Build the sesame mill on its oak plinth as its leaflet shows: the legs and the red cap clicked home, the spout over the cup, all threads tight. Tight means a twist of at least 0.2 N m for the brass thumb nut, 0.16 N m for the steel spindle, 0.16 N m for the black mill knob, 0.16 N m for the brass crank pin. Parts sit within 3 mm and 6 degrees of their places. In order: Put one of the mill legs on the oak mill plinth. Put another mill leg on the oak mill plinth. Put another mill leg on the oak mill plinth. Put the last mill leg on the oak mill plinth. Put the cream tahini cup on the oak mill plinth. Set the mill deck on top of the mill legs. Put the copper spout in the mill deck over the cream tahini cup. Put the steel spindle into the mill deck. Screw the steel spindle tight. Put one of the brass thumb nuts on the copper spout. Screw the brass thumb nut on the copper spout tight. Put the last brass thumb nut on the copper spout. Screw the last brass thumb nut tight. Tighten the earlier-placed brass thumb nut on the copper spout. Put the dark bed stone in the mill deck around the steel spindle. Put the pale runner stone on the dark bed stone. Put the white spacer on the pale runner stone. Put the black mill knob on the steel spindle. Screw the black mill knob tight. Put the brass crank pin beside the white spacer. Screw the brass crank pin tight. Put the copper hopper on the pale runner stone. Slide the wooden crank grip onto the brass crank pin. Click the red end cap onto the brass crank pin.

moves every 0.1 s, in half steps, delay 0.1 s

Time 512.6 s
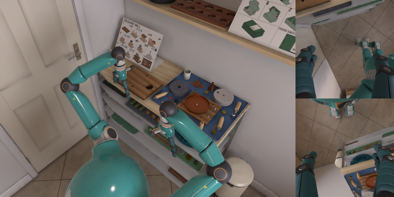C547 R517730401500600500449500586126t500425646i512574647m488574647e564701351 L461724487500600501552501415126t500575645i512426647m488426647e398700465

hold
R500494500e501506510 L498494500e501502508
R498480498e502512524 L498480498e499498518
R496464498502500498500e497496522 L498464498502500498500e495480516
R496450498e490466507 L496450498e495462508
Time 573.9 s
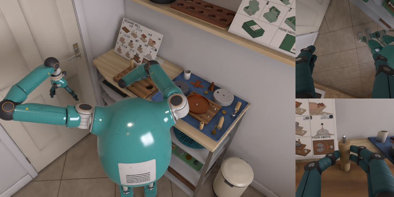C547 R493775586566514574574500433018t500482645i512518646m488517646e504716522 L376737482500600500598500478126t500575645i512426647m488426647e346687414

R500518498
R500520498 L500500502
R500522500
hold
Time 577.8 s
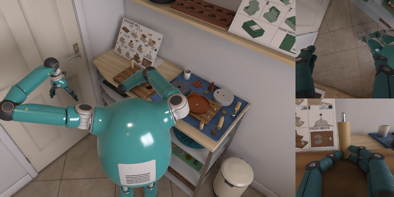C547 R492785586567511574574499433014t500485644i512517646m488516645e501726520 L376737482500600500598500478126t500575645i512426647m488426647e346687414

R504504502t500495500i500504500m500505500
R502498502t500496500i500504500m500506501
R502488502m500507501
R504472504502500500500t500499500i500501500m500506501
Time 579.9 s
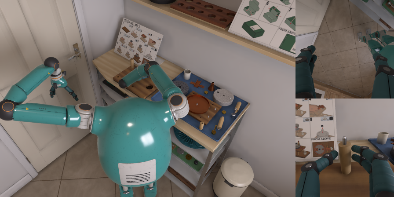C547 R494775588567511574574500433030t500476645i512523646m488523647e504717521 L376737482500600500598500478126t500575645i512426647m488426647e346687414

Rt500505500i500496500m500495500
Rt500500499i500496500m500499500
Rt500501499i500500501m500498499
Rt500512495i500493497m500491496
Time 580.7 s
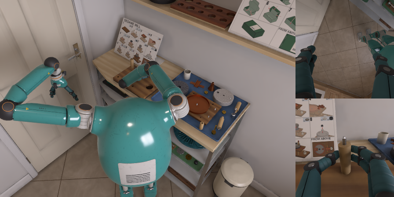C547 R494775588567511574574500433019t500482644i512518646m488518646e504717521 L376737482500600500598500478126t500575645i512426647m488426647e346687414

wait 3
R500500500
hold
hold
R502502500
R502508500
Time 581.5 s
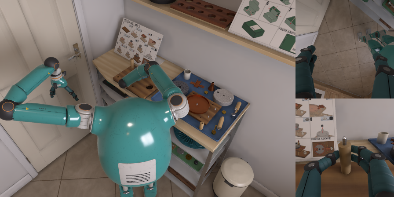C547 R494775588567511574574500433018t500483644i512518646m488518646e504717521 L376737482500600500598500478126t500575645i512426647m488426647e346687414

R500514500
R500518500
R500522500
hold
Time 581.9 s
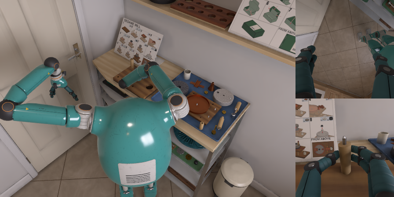C547 R494775588567510574574500433018t500483644i512518646m488518646e504718521 L376737482500600500598500478126t500575645i512426647m488426647e346687414

R500522498
hold
hold
hold
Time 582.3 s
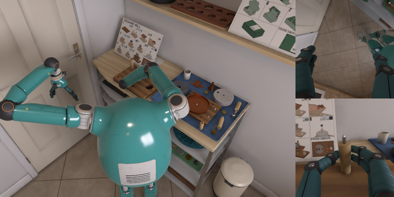C547 R494776588567509574574500433018t500483644i512518646m488518646e504719521 L376737482500600500598500478126t500575645i512426647m488426647e346687414

hold
R498516496t500514494i500489496m500488496
Rt500499500i500500501m500499500
R498512496t500498500i500502500m500501500
R498500496t500498500i500503500m500503500
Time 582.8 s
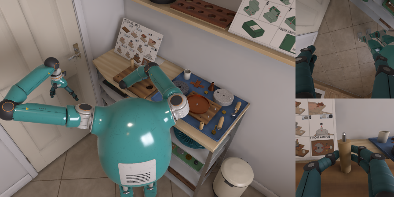C547 R494778588567510574574500433021t500481645i512519647m488519647e504720521 L376737482500600500598500478126t500575645i512426647m488426647e346687414

R498482498t500497500i500504500m500504500
R500468500t500495500i500505500m500505500
R500450500t500494500i500505500
R500432500m500503500
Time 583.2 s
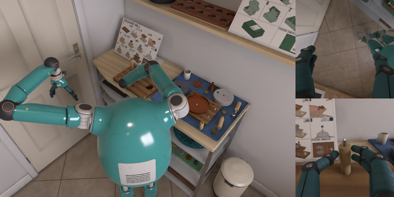C547 R494773588567510574574500433029t500477645i512523647m488524647e504717522 L376737482500600501598500478126t500575645i512426647m488426647e346687414

R504420500t500497501
R510422495496500502500
R529440486487500511500
R553462477479500519500
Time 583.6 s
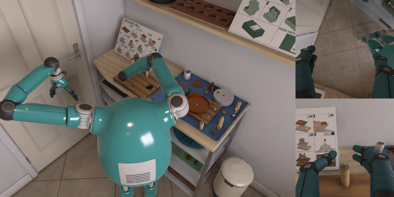C547 R495757587566513574575499433036t500473646i512526647m488526647e508703522 L376737482500600500598500478126t500575645i512426647m488426647e346687414

R576486467470500526500
R592504460462500532500
R601510453460500535500
R605512451460498535500
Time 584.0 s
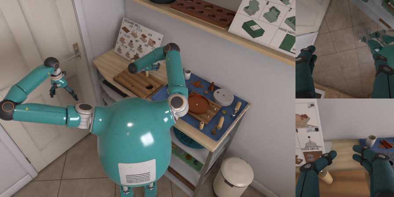C547 R512755579560543567575499434036t500473646i512526647m488526647e531687522 L376737482500600500598500478126t500575645i512426647m488426647e346687414

R607512451460498535500
R609512451460498535500e658480438
R609512451462498532500e649492424
R609514451462498530500e641506415
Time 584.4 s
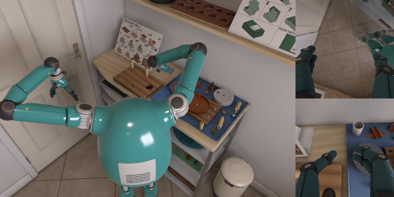C547 R535758568543574551577500436036t500473646i512526647m488526647e565680512 L376737482500600500598500478126t500575645i512426647m488426647e346687414

R611514451464498528500e627520410
R611514453466498528500e612528405
R611514453466496526500e594532406
R609514451467496524500e575532411
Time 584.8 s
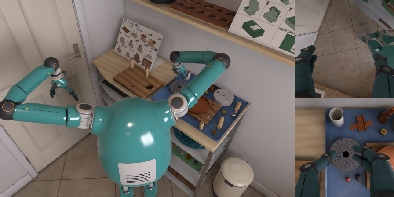C547 R558762556524592530578500437036t500473646i512526647m488526647e593683493 L376737482500600501598500478126t500575645i512426647m488426647e346687414

R609516451469496522500
R609516451471496520500
R609516451473496520500
R609516451477496517500
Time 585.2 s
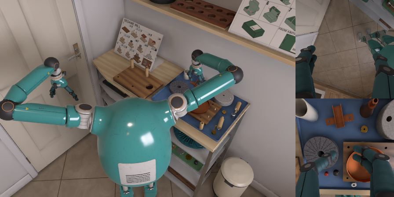C547 R581765545507599510580500440036t500473646i512526647m488526647e607690475 L376737482500600500598500478126t500575645i512426647m488426647e346687414

R609516451481496513500
R607516449483496511500
R607516449487494509500
R607516449490494505500
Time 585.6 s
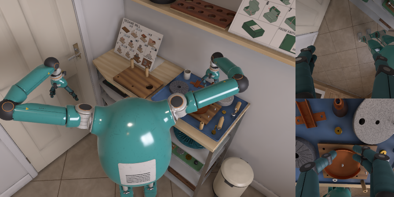C547 R603768534496600496581501442036t500473646i512526647m488526647e612695464 L376737482500600500598500478126t500575645i512426647m488426647e346687414

R607516449
R607516449498496500500e510518463
R607516449500494500500e508516469
R605520451500494498500e503506480
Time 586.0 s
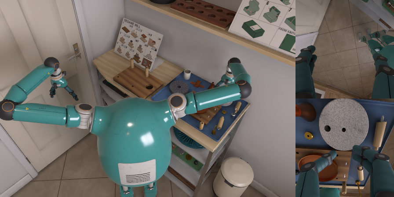C547 R627772523494600493583501445036t500473646i512526647m488526647e614698457 L376737482500600500598500478126t500575645i512426647m488426647e346687414

R599528454500496498500
R587538456498496498500
R562534470
R539528481
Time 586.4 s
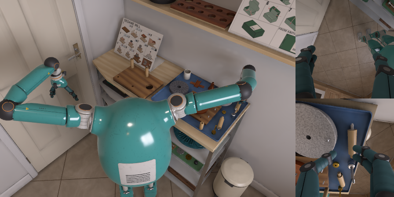C547 R647778513495600492585500447036t500473646i512526647m488526647e614699455 L376737482500600500598500478126t500575645i512426647m488426647e346687414

R518516493
R506504498
hold
R500500500
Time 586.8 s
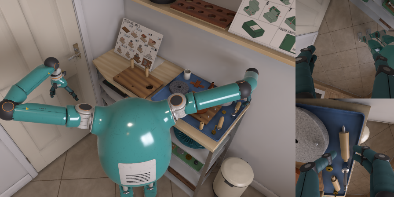C547 R650781512495600492585500447036t500473646i512526647m488526647e614699457 L376737482500600500598500478126t500575645i512426647m488426647e346687414

R500502500t500503500i500497500m500497500
R500510500t500506498i500496499m500496499
R498520500t500503500i500497500m500498500
R498534500t500507498i500495499m500495499
R500542500t500499500i500501500m500501500
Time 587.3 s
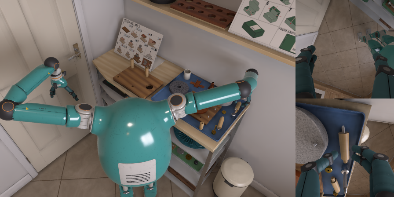C547 R650783512496600492585500447029t500477645i512523646m488523646e614699458 L376737482500600500598500478126t500575645i512426647m488426647e346687414

R500536500t500499500i500501500m500500501
R500524500502498500500t500497501m500502501
R500512500
R500504500500500500500
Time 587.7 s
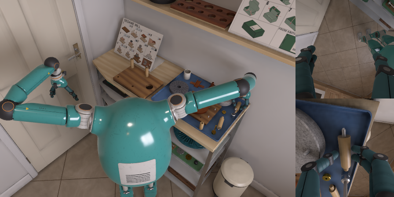C547 R650790512496600493585500448029t500477645i512523646m488523647e613699462 L376737482500600500598500478126t500575645i512426647m488426647e346687414

hold
hold
Rt500504500i500497500m500495499
Ri500496500
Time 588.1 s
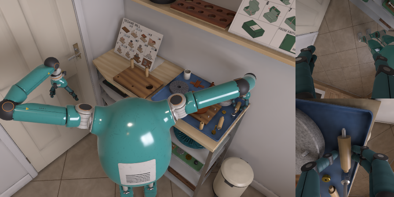C547 R650791512496600492585500448030t500476645i512523646m488523647e613699462 L376737482500600500598500478126t500575645i512426647m488426647e346687414

Rt500505500m500494499
Rt500504500i500496500m500495500
Rt500499500i500496500m500501500
Rt500505498i500497499m500497499
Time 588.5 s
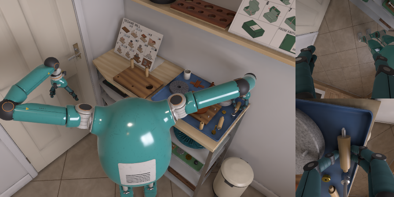C547 R650791512496600493585500448022t500480646i512520646m488519647e613699462 L376737482500600500598500478126t500575645i512426647m488426647e346687414

Rt500516494i500490497m500488496
Rt500527488i500482493m500480493
R500498500t500528486i500479491m500478491
R498486500t500528486i500478491m500477491
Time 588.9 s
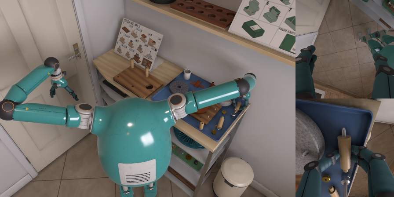C547 R650791512496600493585500448019t500482645i512519646m488518646e613699462 L376737482500600500598500478126t500575645i512426647m488426647e346687414

R490470503m500477490
R471448510500498500500
R447432519500494500500
R420436527500492500500e502492470
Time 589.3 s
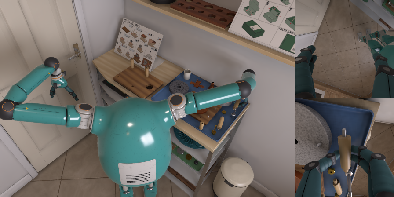C547 R646783513496600493586500449019t500483645i512519646m488518646e614699457 L376737482500600500598500478126t500575645i512426647m488426647e346687414

R400452534500492500500
R388472537498490500500
R380484542498490500500
R378492542500490502500
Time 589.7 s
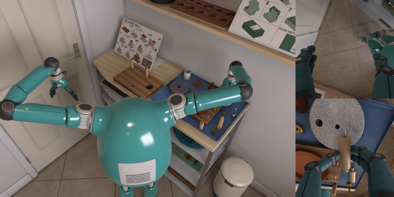C547 R624774521497600492589499455019t500483645i512519646m488518646e614697453 L376737482500600500598500478126t500575645i512426647m488426647e346687414

R378494542500490502500
R378494540502490500500
R378494540504490500500
R378494540508490499500
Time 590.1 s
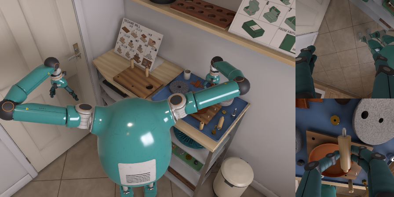C547 R598772530498600493592499462019t500483645i512519646m488518646e613696461 L376737482500600500598500478126t500575645i512426647m488426647e346687414

R378494542510490497500
R378494540514490495500
R378494540518490495500e472484562 Le500500498
R378492538522490495500i500477490
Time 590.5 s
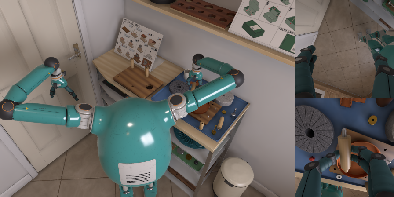C547 R571771538501600501595499469019t500483645i512519646m488518646e609695474 L376737482500600500598500478126t500575645i512426647m488426647e346687414

R378492540526490494500
R380496538528490494500
R380496538528492494500
R378494538530492494500e433484578
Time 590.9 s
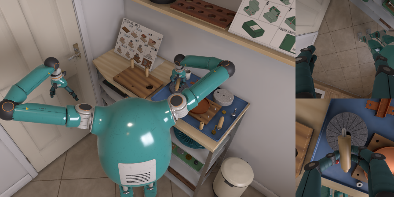C547 R546770547506598520597499476019t500483645i512519646m488518646e600692489 L376737482500600500598500478126t500575645i512426647m488426647e346687414

R378494538532492494500e421486579
R378494538534492494500e413492578
R378496538536492496500e405500574
R380496538538490496500e396504569
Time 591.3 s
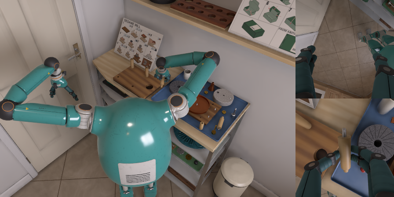C547 R520768556509590543598499482019t500483645i512519646m488518646e584689506 L376737482500600500598500478126t500575645i512426647m488426647e346687414

R380496538540492495500
R380498538542492495500
R378496538542492495500
R378496538544492495500e364516533
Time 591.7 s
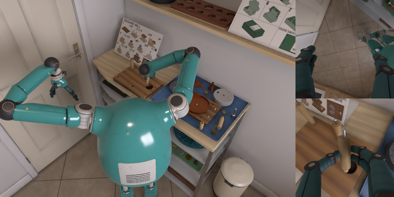C547 R494767565508573568599500488019t500483645i512519646m488518646e560692520 L376737482500600500598500478126t500575645i512426647m488426647e346687414

R380498538546494495500e359518519
R380498538546494497500e362532509
R380502540548494497500
R382506542548494497500
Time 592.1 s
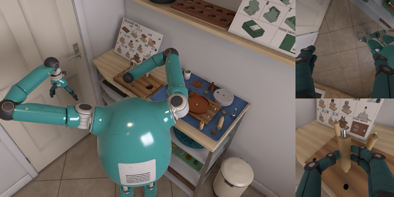C547 R467766574506547588600500493019t500483645i512519646m488518646e530697525 L376737482500600500598500478126t500575645i512426647m488426647e346687414

R386510539548494497500e366560474
R400520534544496497500e371558460
R420528527536496498500e395564457
R453530519522498499500e438556468
